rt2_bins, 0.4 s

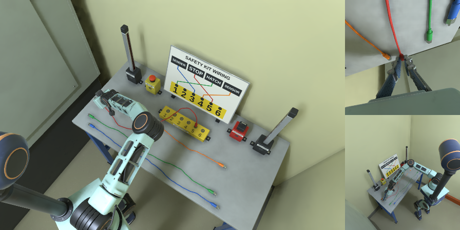R 286 625 868, -14 63 -76, -97 -22 -1, 13. Base. Camera 197 -212 2088, 28 37 -89, 81 -58 1

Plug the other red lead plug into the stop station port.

0 154 109 150 118 123 77 255 128 128 128
